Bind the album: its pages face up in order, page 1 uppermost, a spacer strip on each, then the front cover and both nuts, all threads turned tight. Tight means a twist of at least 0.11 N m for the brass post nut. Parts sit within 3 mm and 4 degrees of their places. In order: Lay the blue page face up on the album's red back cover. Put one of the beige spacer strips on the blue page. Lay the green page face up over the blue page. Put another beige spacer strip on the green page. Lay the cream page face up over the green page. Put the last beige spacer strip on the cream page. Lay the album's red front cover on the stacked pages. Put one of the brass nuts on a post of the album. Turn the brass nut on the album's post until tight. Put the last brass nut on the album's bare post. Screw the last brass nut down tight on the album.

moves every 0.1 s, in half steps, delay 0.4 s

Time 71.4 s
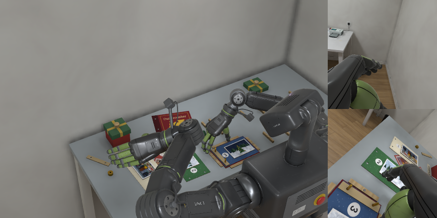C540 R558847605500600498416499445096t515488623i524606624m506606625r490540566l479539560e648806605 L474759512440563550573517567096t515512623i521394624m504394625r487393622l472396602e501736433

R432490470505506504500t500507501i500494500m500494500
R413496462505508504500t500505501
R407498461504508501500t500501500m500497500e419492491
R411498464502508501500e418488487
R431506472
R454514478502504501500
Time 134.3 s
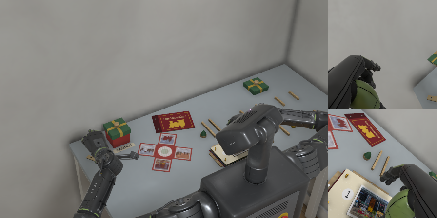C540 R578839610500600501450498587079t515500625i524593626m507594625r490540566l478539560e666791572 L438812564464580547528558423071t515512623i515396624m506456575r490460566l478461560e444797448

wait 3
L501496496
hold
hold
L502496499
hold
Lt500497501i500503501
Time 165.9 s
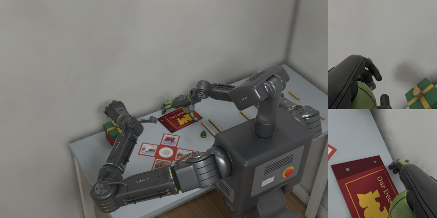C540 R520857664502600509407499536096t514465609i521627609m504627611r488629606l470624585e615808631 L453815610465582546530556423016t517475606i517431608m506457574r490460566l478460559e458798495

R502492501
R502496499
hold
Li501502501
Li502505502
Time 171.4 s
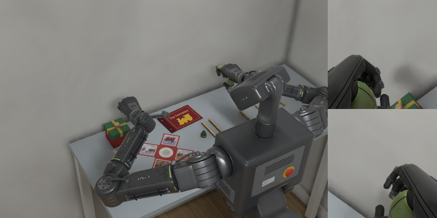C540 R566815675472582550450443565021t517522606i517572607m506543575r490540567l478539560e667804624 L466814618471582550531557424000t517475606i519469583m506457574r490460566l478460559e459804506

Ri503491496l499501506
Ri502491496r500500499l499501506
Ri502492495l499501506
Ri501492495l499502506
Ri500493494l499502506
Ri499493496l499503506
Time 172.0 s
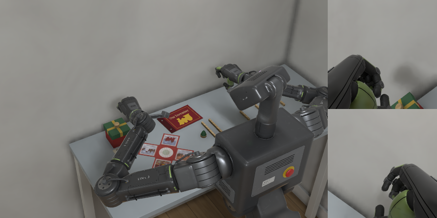C540 R566815675472582550450443565016t517522606i520563605m506543575r490540567l478539565e667804624 L466815618471582550531557424000t517475606i519469583m506457574r490460566l478460559e459804506

Ri499494496l500503506
Ri500494497l500504506
Ri499494497l501504505
Ri498495497l501505505
Ri499495496l501505505 B501500500
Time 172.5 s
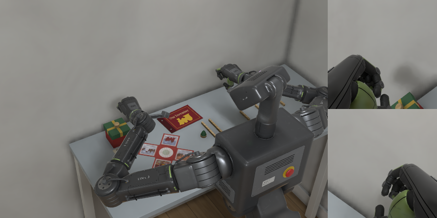C540 R566815675472582550450443565010t517522606i521550597m506543575r490540566l476542575e667804624 L466815618471582550531557424000t517475606i519469583m506457574r490460566l478460559e459804506

Ri500495496l500505505 B508499501
Ri500495496l501505504 L501498498 B519499503
Ri500495496l501504504 B527498504
R493504508i500495496l501503503 B526498503
Ri500495496l501502503 B515499502
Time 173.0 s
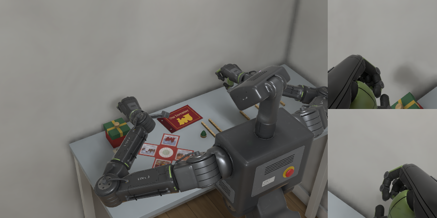C540 R566814676472582551450443565005t517522606i520541591m506543575r490540566l476549585e666804625 L466814619470582550531558424000t517475606i519469583m506457574r490460566l478460559e459804507

Ri499496496l501502503 L504496495500500500500
Rl501502503
Rl501502503
Ri500499499l501502503
Rl501502503 L497504510
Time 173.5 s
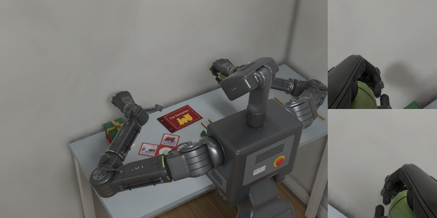C540 R558816687472582549449444565001t517522606i520533585m506543575r490540566l476554590e661804635 L459816628470582549532556424000t517475606i519469583m506457574r490460566l478460559e454804514

Rl501503503
hold
Rl501503502
Rl501502502
Rl501502502
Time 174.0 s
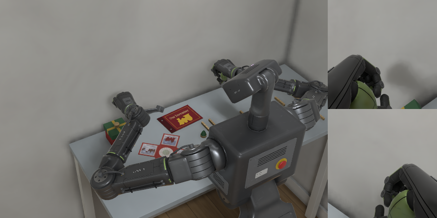C540 R559815685472582550450443565000t517522606i519531583m506543575r490540566l476557595e661804635 L460815627470582549532557424000t517475606i519469583m506457574r490460566l478460559e455804514

R498502499499496498500l501502502 L503502503498504501500
R494506498500492494500l501502502 L508506507496508501500
R490510497499484489500l501502502 L518510509491514502500
R487518494496476484500l501502502 L525516514486520504500
R485520494497472480500l501503502 L530518517484524504500
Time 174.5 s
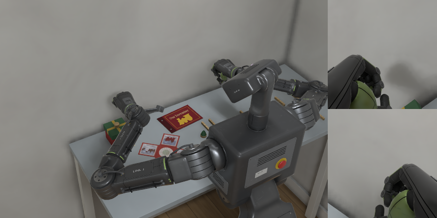C540 R559815684472582549448444565000t517522606i519531583m506543575r490540566l476560599e661804635 L460815627470582549531557424000t517475606i519469583m506457574r490460566l478460559e455804514

R483522493497470480500 L532520520484526504500
R481522493495468480500l500503502 L532522520484528506500
R481522493495468480500l500503502 L532522520482528505500
R481522493497468482500l500503502 L534522520482528503500
R481522493495468482500l500503502 L534522520482528503500
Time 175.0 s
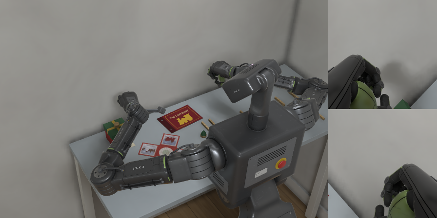C540 R556820683474587543430453554000t517522606i519531583m506543575r490540566l477564602e660801636 L466819630476587544516548414000t517475606i519469583m506457574r490460566l478460559e454803517

R481522493495468482500l500503501 L534522520484528504500
R481522493494468484500l500503501 L532522520484528504500
R482524491494466484500l500503501 L532522520482530503500
R484522491494466484500 L534522520485530502500
R481522493494466486500l500503501 L534522520485530502500
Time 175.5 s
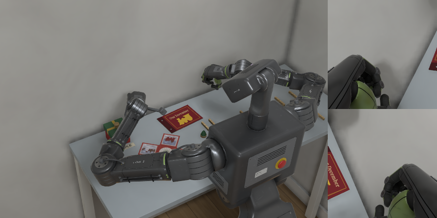C540 R551827682480592532410469532000t517522606i519531583m506543575r490540566l476569605e656797639 L475826636483592534490533406000t517475606i519469583m506457574r490460566l478460559e454800525

R481522493493466488500 L532522520485530500500
R481520493493466488500l500503501 L531520522488530499500
R481520493493464488500l500503501 L532520520488530499500
R481520493493464490500l500503501 L532520520485530500500
R481520493491466489500l500503501 L534520520486530498500
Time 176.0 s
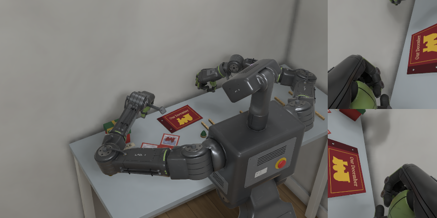C540 R546834680485597521401484503000t517522606i519531583m506543575r490540566l476574607e648795643 L484833641489597524463518409000t517475606i519469583m506457574r490460566l478460559e456798536

R481518493491466489500l499503501 L534520520488530497500
R481518493492464491500l499504500 L532520520488530499500e532498555
R481518493492466491500l499504500 L532520520488530499500
R481518493492466491500l500504500 L532518520488530499500
R485522494492470491500l500503500 L529524517490526497500
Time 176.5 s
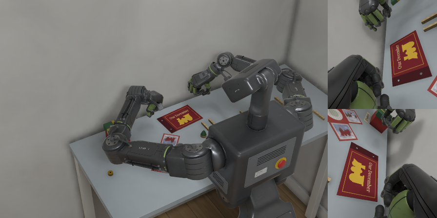C540 R540841678492599508405495469000t517522606i519531583m506543575r490540566l476579609e630797646 L494840648497599512437508423000t517475606i519469583m506457574r490460566l478460559e463799551

R489524495493478494500l500503500 L521526512492520498500
R493516494497488495500l499503500 L512520503
R497504495l499503500
R501498496l499503500 L501498496500500500500
Rl500504499
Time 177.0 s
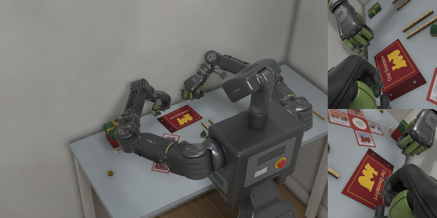C540 R536846677497600500417497445000t517522606i519531583m506543575r490540566l475585609e614797646 L502846652501600503421503439000t517475606i519469583m506457574r490460566l478460559e471799563

Rl500504499
Rl499504499
Rl499503499
R501502498l499504499 L501502498499500502500
R501514498 L501518496497502503500
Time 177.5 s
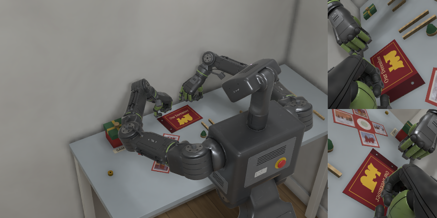C540 R535848676499600499419498442000t517522606i519531583m506543575r490540566l473593608e610798645 L503848653502600501419502442000t517475606i519469583m506457574r490460566l478460559e474800566

R501528498 L501532496495502503500
R499542498499498502500l500502499 L501536496497500503500
R499546498 L499532496497500503500
R499536498502500501500 L499530496
R501520498 L501524496
R501508496l500499500 L501512496
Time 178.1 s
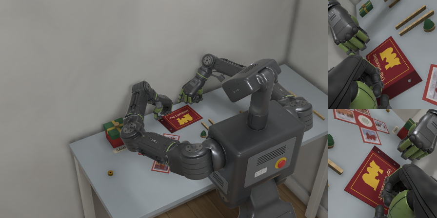C540 R535854677498600499419498442000t517522606i519531583m506543575r490540566l472597606e608800644 L503854652500600499418499442000t517475606i519469583m506457574r490460566l478460559e476802567

hold
Rl500498501
Rl501497502
Rl501498501
Rl500502499
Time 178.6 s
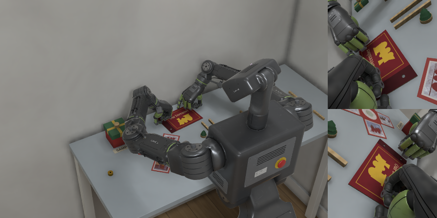C540 R535860677498600499419498442000t517522606i519531583m506543575r490540566l472597606e606803643 L503860652499600498418498443000t517475606i519469583m506457574r490460566l478460559e478804568

R501494496
Rl499502499
hold
Rl500499501
Rl501498501
Rl500499500
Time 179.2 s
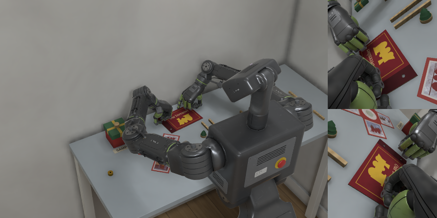C540 R535860677498600499419498442000t517522606i519531583m506543575r490540566l472598606e606803643 L502860652499600498418498442000t517475606i519469583m506457574r490460566l478460559e478804567

R501500496l500501499 L501500498
R501504496l500501500 L501504496
R501506496l501498501 L503506497
R501506498l500499501 L501506498
R501504498l500502499 L501504498
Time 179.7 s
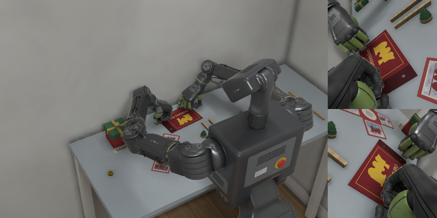C540 R535860677498600499419498442000t517522606i519531583m506543575r490540566l473596606e606803643 L502860652499600498418498442000t517475606i519469583m506457574r490460566l478460559e478804568

R501504496 L501504496
R503506497 L501506496
R503506497498500499500 L501506498
R501496496500500500500l500499500 L501496498
R501496496
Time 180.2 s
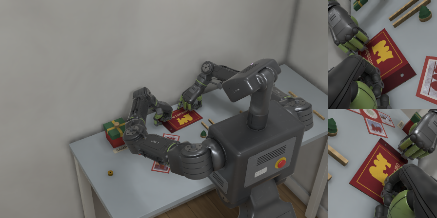C540 R535862677498600499419498442000t517522606i519531583m506543575r490540566l473597606e606804642 L503862652499600498418498443000t517475606i519469583m506457574r490460566l478460559e478805567

Rl500498501
Rl501497502
hold
Rl500501500
Rl498505498 L501498498
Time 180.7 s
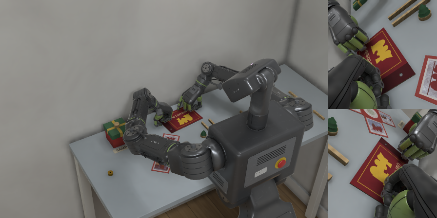C540 R535862676498600499419498441000t516522606i519531583m506543575r490540566l473597606e606804642 L503862652499600498418498443000t517475606i519469583m506457574r490460566l478460559e478805567

Rl498507497 L501500498
Rl498504498 L502502499500498500500
Rl500499500 L502502499
Rl501498501
hold
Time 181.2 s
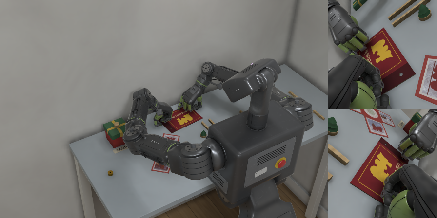C540 R535862676498600499419498441000t516522606i519531583m506543575r490540566l472598605e606804642 L503862652499600498418498442000t517475606i519469583m506457574r490460566l478460559e478805568

hold
hold
L501498498502500501500
L501498498502502499500
L501498498502502499500
L502500499502500499500
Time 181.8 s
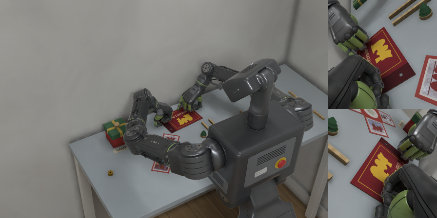C540 R535862676498600499419498442000t516522606i519531583m506543575r490540566l472598606e606804642 L503863652499600497419498442000t517475606i519469583m506457574r490460566l478460559e479806568

L502502499505500497500
L501504498
L501506498502500499500
L501506498
L501498496
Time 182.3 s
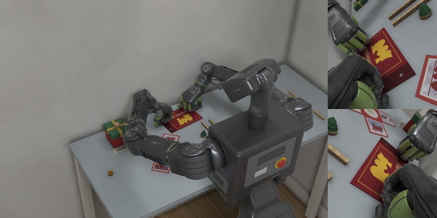C540 R535862676498600499419498442000t516522606i519531583m506543575r490540566l472598606e606804642 L503863652500600500418500442000t517475606i519469583m506457574r490460566l478460559e478806567

hold
hold
hold
hold
hold
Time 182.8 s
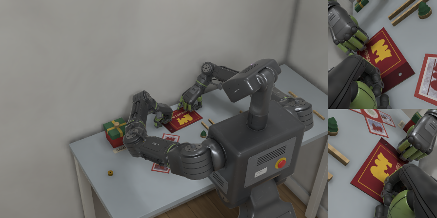C540 R535862676498600499419498442000t517522606i519531583m506543575r490540566l472598606e606804642 L503864652501600501418502442000t517475606i519469583m506457574r490460566l478460559e478807566

hold
R499498496 L504498499
L506498502
R497500495 L506498502
R497500495 L506498502
R498500493 L506500502
R498500493 L506500502
R497500495 L506500502
R497500495 L506500502
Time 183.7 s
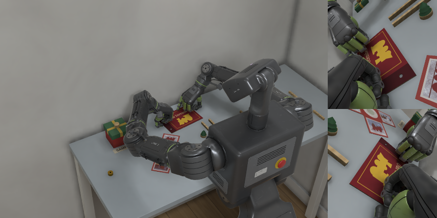C540 R534863676498600499419498442000t517522606i519531583m506543575r490540566l472598606e605804642 L504864653501600501418502442000t517475606i519469583m506457574r490460566l478460559e479807567

L506500500
hold
hold
hold
R499500496
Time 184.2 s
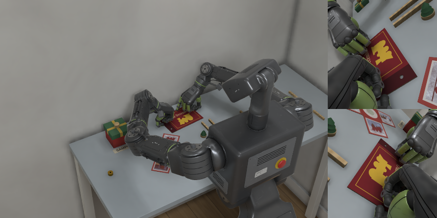C540 R534862676498600499419498442001t517521606i519531583m506543575r490540566l472598606e605804642 L505864654501600501418501442000t517476606i519469583m506457574r490460566l478460559e480807568

R496500493 L506500500
L508500502
R496500493 L510500503
hold
R494500492
Rt500502500
hold
L510502501
hold
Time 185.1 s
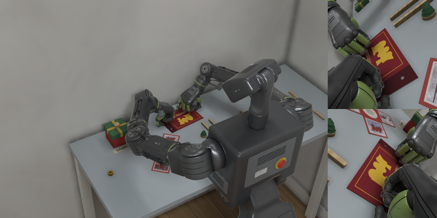C540 R533862675498600500419498442002t517520607i519531583m506543575r490540566l472598606e605804642 L505864654501600501418501442000t517477607i519469583m506457574r490460566l478460559e480807568

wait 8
L510500501
R494500492 L510498501
R495496490 L510496501
R495494490 L510494501
R494490492 L510490501
R494486492 L508484500
R494480492 L508478500
R496474493 L508474500
R496468493 L508470500
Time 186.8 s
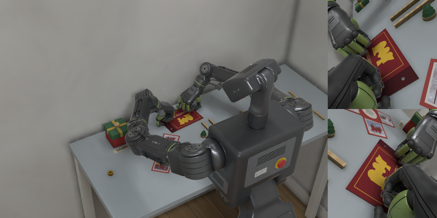C540 R533862675499600499419499442003t517520608i519531583m506543575r490540566l472598606e605804642 L505863654501600501418501442000t517478608i519469583m506457574r490460566l478460559e480807568

R496464493 L510464501
R503456488500500500500 L516456496501502498500
R514452481500502500500 L526452491501504498500
R531460472500504500500 L540460483501506498500
R544474463500506500500 L550472477501508498500
